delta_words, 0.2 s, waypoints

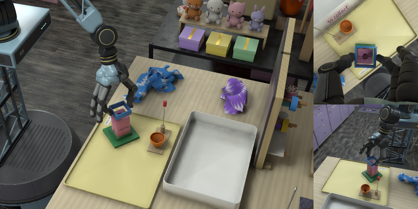R -115 1090 1145, 18 93 -31, -86 0 -52, 58, tips 0 -42 176, 30 95 176, 0 39 178, -30 97 176. Base. Camera 2029, 1 69 73, 100 -2 0

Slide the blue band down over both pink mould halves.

R left 1 down 4 away 1 tipaway 1 close 15t500511498i500500500m500485497r500500500 B500500500
